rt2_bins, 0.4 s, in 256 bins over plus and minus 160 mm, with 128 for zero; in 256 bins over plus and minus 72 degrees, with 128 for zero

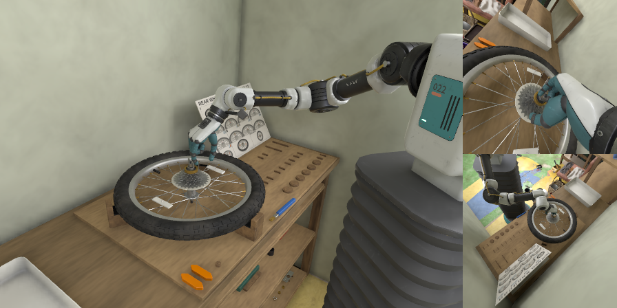R 447 -473 972, 1 0 -100, 93 37 1, 28, tips 15 15 124, 16 73 124, 6 43 74, -10 40 66, -22 39 60. Base. Camera 625 466 1477, -25 -86 -45, -96 26 4

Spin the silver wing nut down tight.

0 147 115 128 128 128 131 173 128 128 128 128 132 129 128 128 128 128 128 128 128 128 128 128 128 128
